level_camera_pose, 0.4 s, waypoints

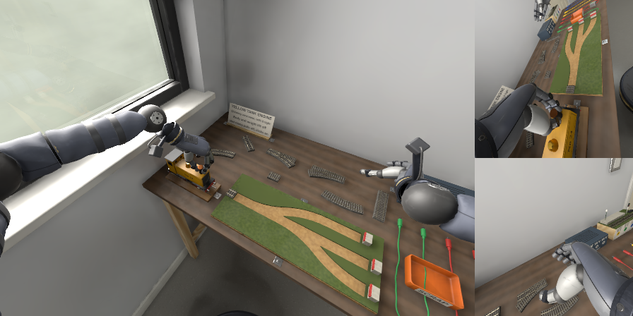R 402 422 367, -20 64 74, 97 0 26, 75, tips 15 2 124, 21 92 125, 4 92 125, -12 93 122, -28 94 107. L -122 496 434, -1 100 0, -99 -1 -12, 6, tips 13 -34 124, 25 -54 126, 7 -56 125, -10 -40 62, -21 -40 56. Base. Camera 614, 0 72 70, 100 0 0
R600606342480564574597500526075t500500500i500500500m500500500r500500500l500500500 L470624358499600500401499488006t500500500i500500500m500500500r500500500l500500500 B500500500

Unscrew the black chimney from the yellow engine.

R600606342480564574597500526076t500499500m500499500 L469624358499600500422499437000t505483494i497510496m499510495r500499496l500499497
